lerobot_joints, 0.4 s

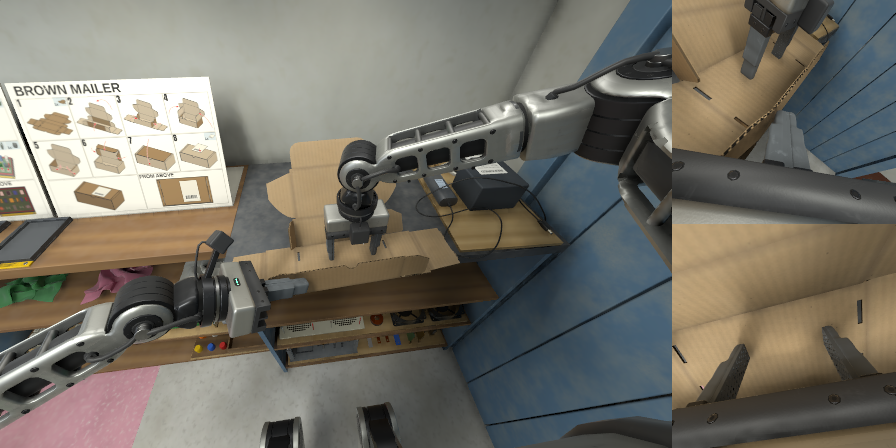R joints 98 26 -114 102 -87 69 -108, 419 -84 835, 1 0 -100, 3 -100 0, 80. L joints 20 53 -50 133 -116 34 -2, 330 26 868, 28 -85 -44, -88 -41 23, 0. Torso joints 361. Base. Camera 119 -10 1235, 69 -9 -72, -13 -99 0
{"right_j1.pos": 98.2, "right_j2.pos": 26.3, "right_j3.pos": -113.8, "right_j4.pos": 102.1, "right_j5.pos": -87.1, "right_j6.pos": 68.6, "right_j7.pos": -107.8, "right_grip.pos": 73, "left_j1.pos": 19.8, "left_j2.pos": 53.3, "left_j3.pos": -50.4, "left_j4.pos": 132.6, "left_j5.pos": -116.4, "left_j6.pos": 33.5, "left_j7.pos": -1.8, "left_grip.pos": 0, "t1.pos": 361.0, "forward.pos": 0.0, "left.pos": 0.0, "turn_left.pos": 0.0}

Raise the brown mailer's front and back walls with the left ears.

{"right_j1.pos": 97.2, "right_j2.pos": 26.2, "right_j3.pos": -114.5, "right_j4.pos": 102.0, "right_j5.pos": -87.8, "right_j6.pos": 67.8, "right_j7.pos": -108.5, "right_grip.pos": 73, "left_j1.pos": 25.9, "left_j2.pos": 53.3, "left_j3.pos": -51.5, "left_j4.pos": 124.7, "left_j5.pos": -93.1, "left_j6.pos": 35.1, "left_j7.pos": -19.2, "left_grip.pos": 0, "t1.pos": 360.4, "forward.pos": 0.0, "left.pos": 0.0, "turn_left.pos": 0.0}
